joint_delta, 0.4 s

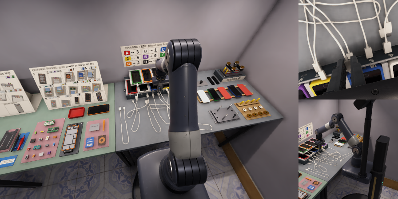R joints 5 50 74 0 56 -4, 577 -47 91, -1 -1 -100, 1 100 -1, 11. Torso joints 567. Base. Head -11 52. Camera 15 140 735, 60 -12 -79, -19 -98 0

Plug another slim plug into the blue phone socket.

R472521502505476518489 B500500500 E500500
